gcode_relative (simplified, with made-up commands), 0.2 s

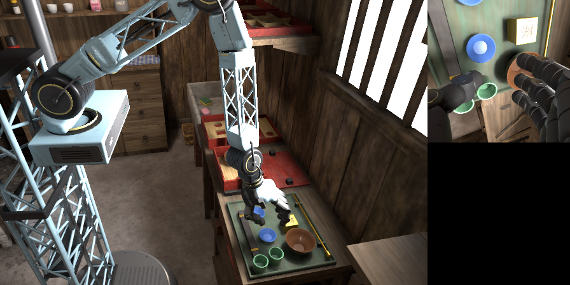R 672 -117 139, 37 0 -93, 93 2 37, 43, tips 0 -34 175, 30 32 178, 0 32 178, -30 32 178. Base. Camera 449 -827 937, 4 83 -56, 100 -5 -1

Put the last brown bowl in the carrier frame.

G91 G1 X23.5 Y-19.4 Z-8.9 A0.2 B0.1 C-3.3 S43.1
